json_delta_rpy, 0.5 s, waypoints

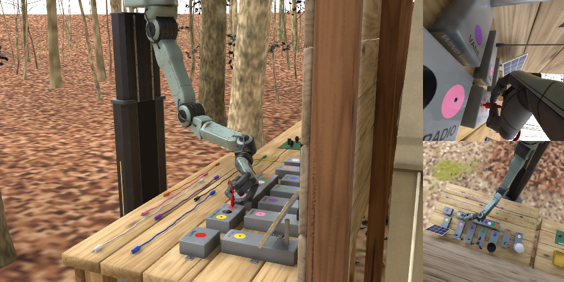R 704 -231 70, -10 -79 -60, 98 -20 9, 0, tips 21 42 129, 29 67 132, 8 54 76, -14 52 68. Base. Camera 1703 -1325 625, -69 69 -23, 71 70 -2

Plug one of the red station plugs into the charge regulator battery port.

{"arm": {"position": {"x": -1.0, "y": 0.3, "z": -11.1}, "rotation": {"roll": 5.1, "pitch": -7.1, "yaw": -0.6}, "thumb": {"thumb_x": 5.1, "thumb_y": 26.8, "thumb_z": -15.6}, "index": {"index_x": 1.0, "index_y": -24.7, "index_z": -19.0}, "middle": {"middle_x": 0.0, "middle_y": -0.5, "middle_z": -0.5}, "ring": {"ring_x": 0.0, "ring_y": 0.1, "ring_z": 0.4}}}
